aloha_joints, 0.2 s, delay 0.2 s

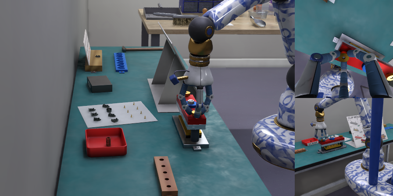R joints -2 18 16 99 -5 64 120, 485 118 110, 0 0 -100, -18 -98 0, 22, tips 0 -19 145, 16 8 145, -17 10 146. Torso joints 399. Base. Camera 948 1368 623, -23 -91 -34, -97 23 2
[-0.038, 0.307, 0.284, 1.727, -0.092, 1.116, 2.102, 0.15, 0.000, -0.019, 0.145, 0.016, 0.008, 0.145, -0.017, 0.010, 0.146, 0.399, 0.000, 0.000, 0.000]

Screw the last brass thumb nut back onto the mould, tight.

[-0.129, 0.297, 0.173, 1.731, -0.055, 1.113, 2.709, 0.05, 0.000, -0.003, 0.138, -0.006, 0.002, 0.133, 0.004, -0.004, 0.132, 0.399, 0.000, 0.000, 0.000]
